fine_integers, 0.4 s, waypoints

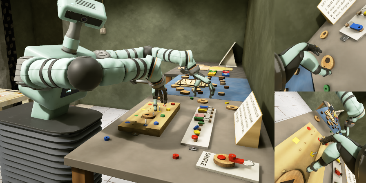R 527 49 844, 7 7 -100, 7 99 7, 81, tips 13 -11 103, 20 89 104, 5 89 105. L 671 316 838, 0 0 -100, -100 -3 0, 61, tips 13 -3 104, 20 -77 106, 5 -76 105. Base. Camera 776 -846 1118, -35 91 -23, 93 37 1
52675,4905,84400,1097,30726,1098,8060,1266,-1057,10283,1991,8913,10430,540,8937,10516,67050,31593,83780,22530,-21846,-8,6117,1287,-252,10444,2007,-7667,10558,513,-7590,10489,0,0,0

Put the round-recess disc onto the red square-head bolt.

56969,2873,87081,4288,30595,750,5154,1272,994,10448,1981,7219,10555,537,7183,10518,67030,31592,83792,24715,-19475,41,6156,1299,-185,10439,2009,-7646,10560,520,-7660,10583,43,-75,-7
